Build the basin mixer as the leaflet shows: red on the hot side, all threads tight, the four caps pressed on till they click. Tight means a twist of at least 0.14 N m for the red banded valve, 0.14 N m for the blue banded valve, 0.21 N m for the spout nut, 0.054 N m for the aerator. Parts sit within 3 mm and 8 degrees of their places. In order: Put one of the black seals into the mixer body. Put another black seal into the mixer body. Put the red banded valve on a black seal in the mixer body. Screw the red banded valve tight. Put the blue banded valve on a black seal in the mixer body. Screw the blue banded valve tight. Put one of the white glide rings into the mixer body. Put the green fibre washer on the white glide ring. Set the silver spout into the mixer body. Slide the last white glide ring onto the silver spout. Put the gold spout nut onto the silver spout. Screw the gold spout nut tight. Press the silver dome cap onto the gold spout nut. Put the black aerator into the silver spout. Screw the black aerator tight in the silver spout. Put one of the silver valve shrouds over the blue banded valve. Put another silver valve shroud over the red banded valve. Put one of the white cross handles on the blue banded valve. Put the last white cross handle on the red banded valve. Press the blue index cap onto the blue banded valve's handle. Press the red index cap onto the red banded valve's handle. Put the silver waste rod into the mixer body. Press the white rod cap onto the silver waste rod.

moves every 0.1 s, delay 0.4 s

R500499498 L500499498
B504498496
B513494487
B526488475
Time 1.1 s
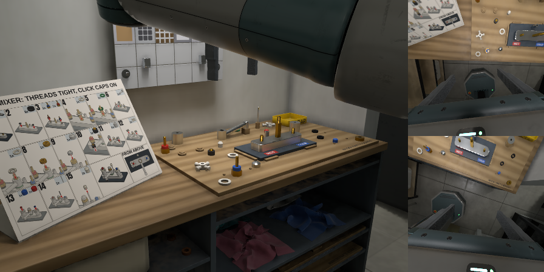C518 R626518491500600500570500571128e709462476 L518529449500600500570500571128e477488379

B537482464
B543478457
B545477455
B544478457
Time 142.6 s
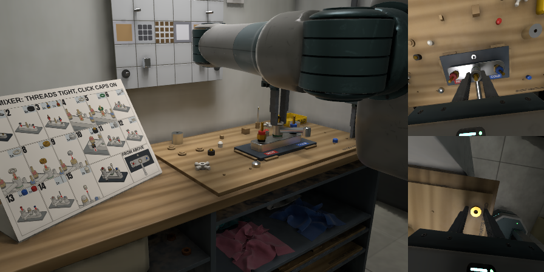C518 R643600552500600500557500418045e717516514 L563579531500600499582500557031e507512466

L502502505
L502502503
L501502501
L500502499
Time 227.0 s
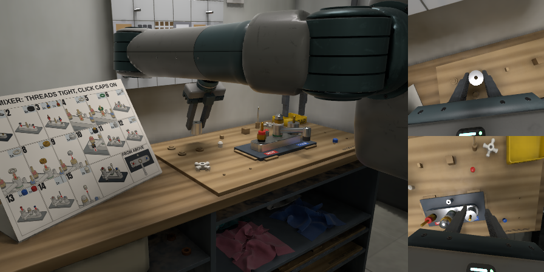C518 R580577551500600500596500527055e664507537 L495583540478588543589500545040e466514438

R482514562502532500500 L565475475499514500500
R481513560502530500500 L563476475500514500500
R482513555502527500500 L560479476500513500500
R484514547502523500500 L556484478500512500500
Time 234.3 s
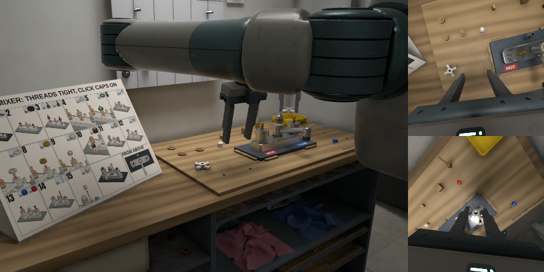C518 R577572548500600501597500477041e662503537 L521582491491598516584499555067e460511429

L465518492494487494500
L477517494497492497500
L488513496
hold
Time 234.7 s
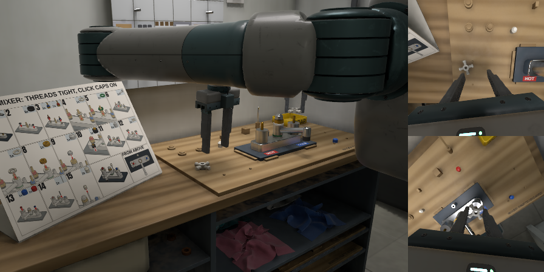C518 R578572541500600500598500483041e663503537 L507587487496600504571499570067e454514421

hold
hold
hold
hold
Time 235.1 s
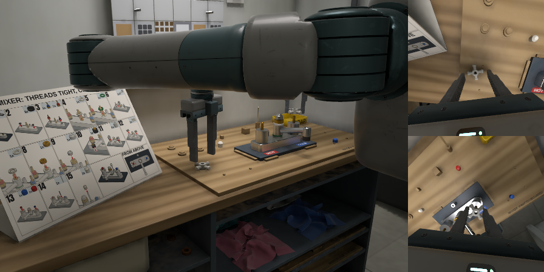C518 R578572541500600500598500483041e664503537 L499592485500600500564500577067e451518415

hold
R500500500 L502499500
hold
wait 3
R501501499 L500503499
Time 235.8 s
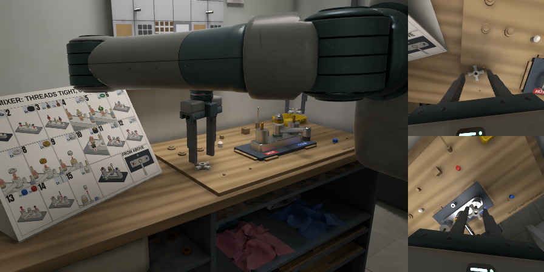C518 R578572541500600500598500483041e664503537 L499593485500600500564500577067e451518415

R501504499500499500500 L500508499
R501508499 L500515499e503506504
R500511499 L501518499500501500500
R500514499 L501517499
R500516499 L500514498
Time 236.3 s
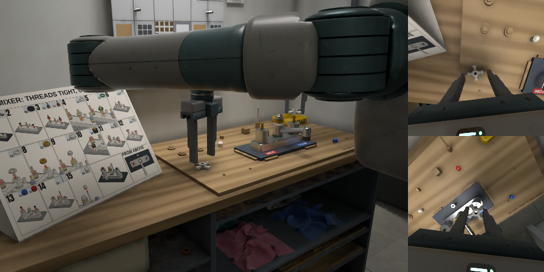C518 R578572541500600500598500483041e663504537 L499593485500600500564500577067e451518415

R500514499 L500508499500500500500
R500511499 L500503499
R500507499
hold
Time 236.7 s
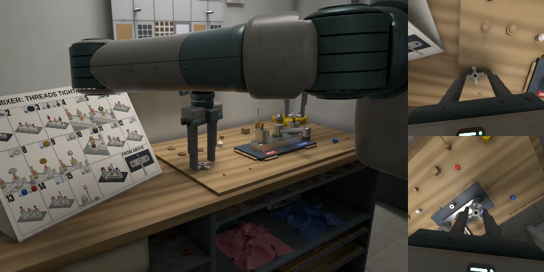C518 R578576541500600500599500483041e663505537 L499598485500600500565500576067e452520415

hold
hold
R501500499500500500514
hold
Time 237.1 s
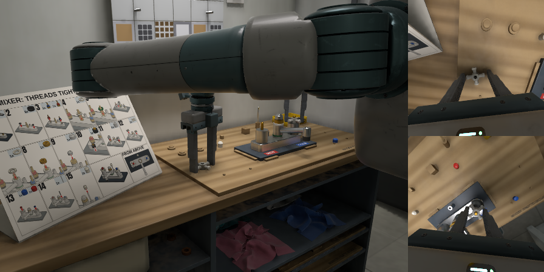C518 R578580541500600500599500484041e663507537 L499600485500600500565500576067e452521415

hold
R500499499
L500499499500500500460
L500499499500500500460
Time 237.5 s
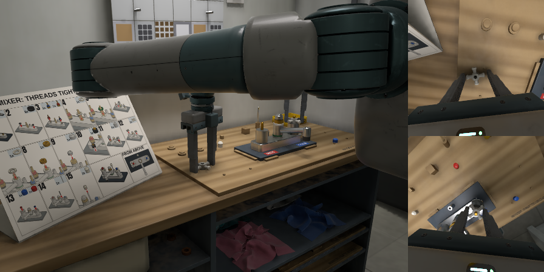C518 R578580541500600500599500484054e663508537 L499600485500600500565500576067e452521415

L499499499500500500460
L499499499500500500490
L499499499500500500490
L499499499500499501490
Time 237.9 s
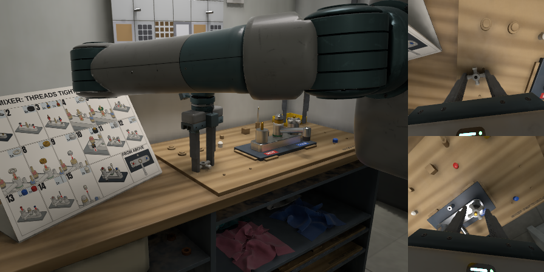C518 R579580541500600500599500484055e663508537 L500600485500600500565500576053e452521415

hold
hold
L499499499500500500500
hold
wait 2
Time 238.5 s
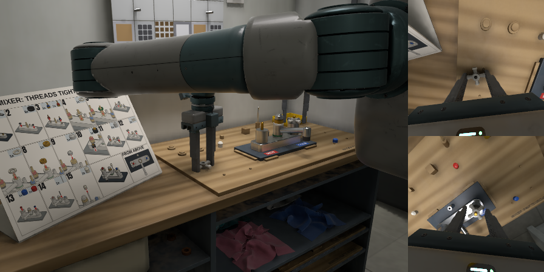C518 R579580541500600500599500484055e663508537 L500600485500600500565500576053e452521416

hold
R501491499 L499491499
R503483499 L501482500
R513471500 L509467506
R527466502 L519456512
R545474504 L531453520500503500500
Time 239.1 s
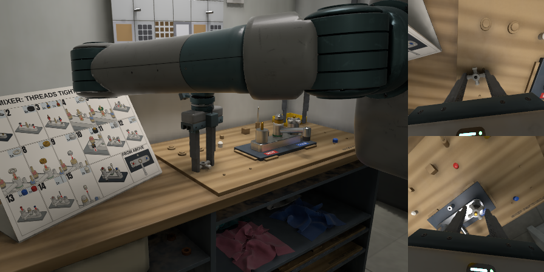C518 R579580541500600500599500484055e663508537 L500600485500600500565500576053e452521415

R558488507500501500476 L542456527500506500500
R565504507 L549463532500509500500
R565516507e557508481 L553469536500510501500
R562527506 L555474538500510500500e542484552
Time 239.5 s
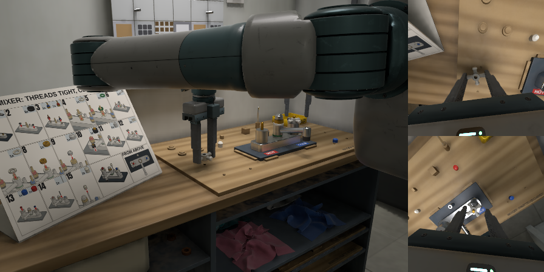C518 R582573541500600500599500484055e667505537 L501592487500600500565500576053e453517417

R557534505 L556477538500509500500
R546541504 L557480538501509500500
R533543502 L556481538501508500500
R519538501 L554485536501508500500
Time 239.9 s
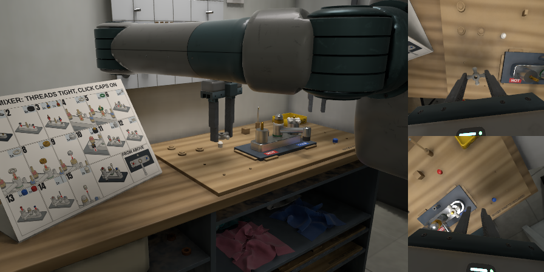C518 R601572544500600500599501483031e685505532 L516580497500600500571500571053e461511431

R510528500 L548489532501508500500
R504516499 L535497523
L522503514
L511505506
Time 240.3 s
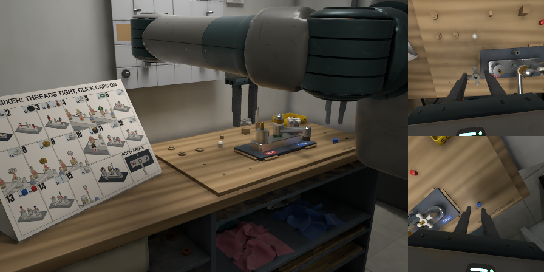C518 R617587546500600500599500483031e700511525 L536572511500600499578501562053e480506451

hold
hold
L500500499
hold
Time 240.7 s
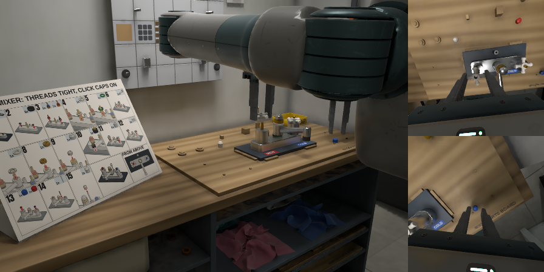C518 R619592546500600500599500483031e700513525 L546571519499600499582501558053e488505457

hold
hold
hold
hold
hold
